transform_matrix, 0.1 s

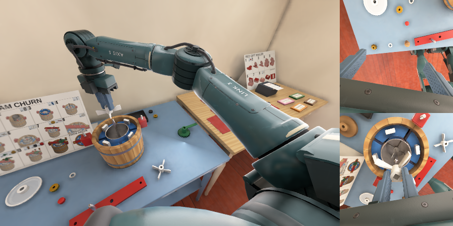R 547 13 292, 0 0 -100, -70 -71 0, 21. L 387 328 331, 0 1 -100, -33 -94 -1, 110. Base. Head -26 39. Camera 106 -37 560, 70 -34 -63, -44 -90 0
right matrix: 0.710 -0.704 0.002 0.547 -0.704 -0.710 -0.001 0.013 0.002 -0.001 -1.000 0.292; gripper: 0.021
left matrix: 0.944 -0.330 -0.004 0.387 -0.330 -0.944 0.007 0.328 -0.006 -0.005 -1.000 0.331; gripper: 0.110
base: 0.000 0.000 0.000
head: -0.450 0.680

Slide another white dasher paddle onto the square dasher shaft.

right matrix: 0.713 -0.701 0.001 0.547 -0.701 -0.713 -0.001 0.013 0.002 0.000 -1.000 0.289; gripper: 0.010
left matrix: 0.944 -0.330 -0.004 0.387 -0.330 -0.944 0.007 0.329 -0.006 -0.005 -1.000 0.331
